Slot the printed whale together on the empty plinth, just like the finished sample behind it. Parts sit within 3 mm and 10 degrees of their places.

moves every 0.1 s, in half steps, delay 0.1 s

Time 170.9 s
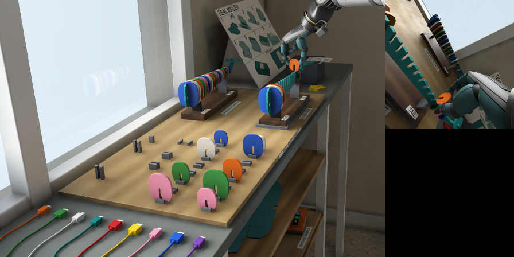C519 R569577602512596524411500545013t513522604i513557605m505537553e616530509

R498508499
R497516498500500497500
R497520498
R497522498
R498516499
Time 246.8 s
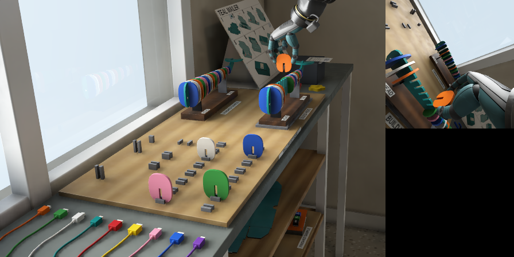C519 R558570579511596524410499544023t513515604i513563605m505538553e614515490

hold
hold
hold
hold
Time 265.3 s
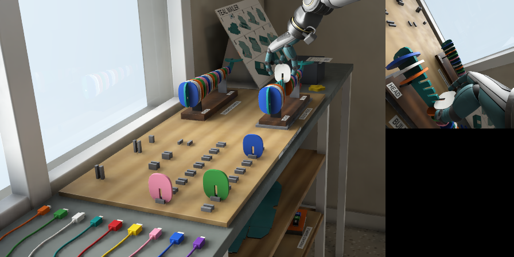C519 R556577577513597522409502542032t512508604i512570605m506536560e612516491

R502540501m500501503
R502540501
R502532501m500501504
R502524501
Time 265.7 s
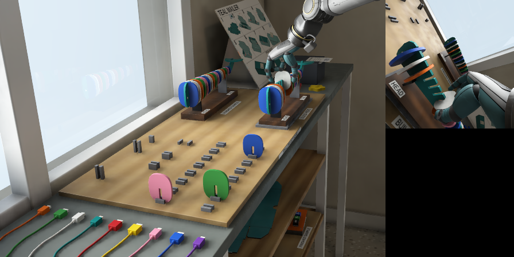C519 R556583577513597523409502542033t512508604i512570605m505536561e612517492

hold
Rm500501504
hold
hold
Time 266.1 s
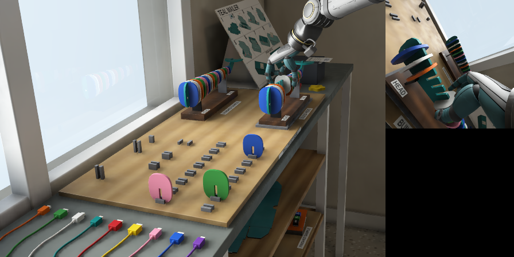C519 R556585577513597523409502542033t512508604i512570605m505537562e612517493

R503518500500500503500m500500504
R501526498502498504500
R502534497502498504500
R501532498
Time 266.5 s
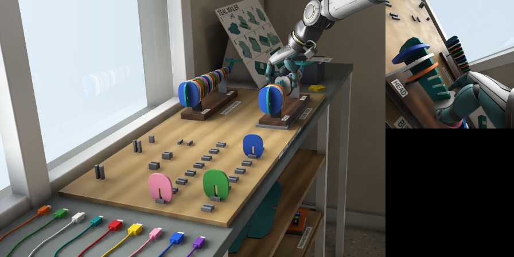C519 R556586577512597523409501542033t512508604i512570605m505537563e613517493

R503526500
Rm500500503
R502520501
hold
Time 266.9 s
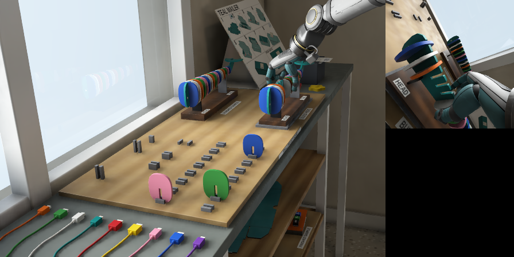C519 R556588577510596525409499541033t512508604i512570605m505536561e613517493

hold
Rm500501506
hold
hold
R502496501m500501507
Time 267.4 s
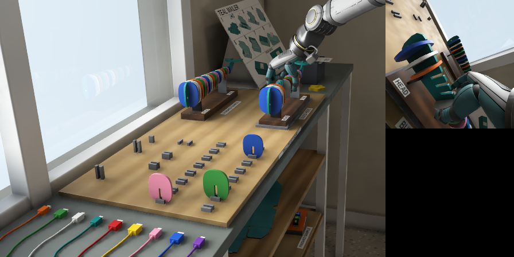C519 R556588577510596525409499541032t512508604i512570605m505536560e613517493

R501470498
R496432492
R490404477t501498500i501502500m500500502
R475414441500502500500m500500497
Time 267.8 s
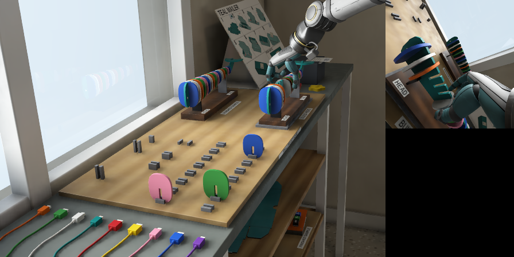C519 R556584576511597524409500541033t512508604i512570605m505537567e613516492

R458444406i500502500m500500496
R446476379
R442492368m500500498
R441500365
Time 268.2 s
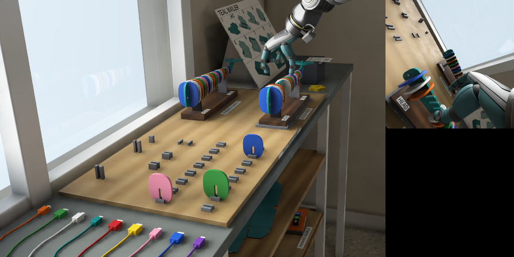C519 R550573564511597524409500542035t513506604i513572605m505537563e615511482

R441506365498502499500
R443518367
R443532369
R444544372
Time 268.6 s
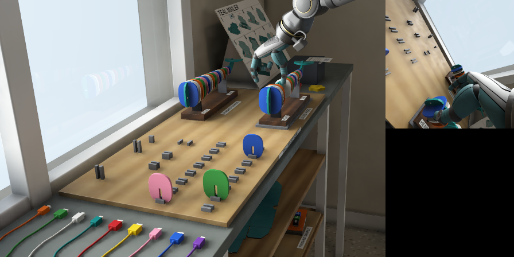C519 R541574542511596524410500543036t513506604i512572605m505537562e617508472

R444552375
R446554379499502502500
R450554384
R462552411
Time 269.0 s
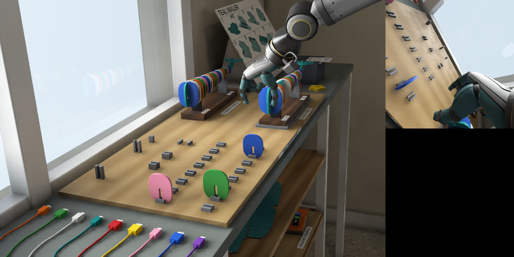C519 R532581521512596524410500543036t513506604i512572605m505537562e616507467

R475548441
R487534470
R494520488
hold
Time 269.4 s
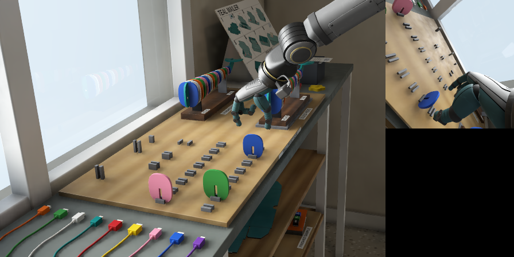C519 R527589509511597523410500544036t513506604i512572605m505537562e613508466

hold
hold
hold
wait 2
R500518500
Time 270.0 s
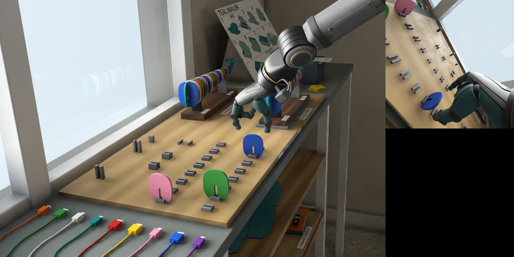C519 R527590509511597523410500544036t513506604i512572605m505537562e612508466

R498536499
R500550497
R500550497
R501536498
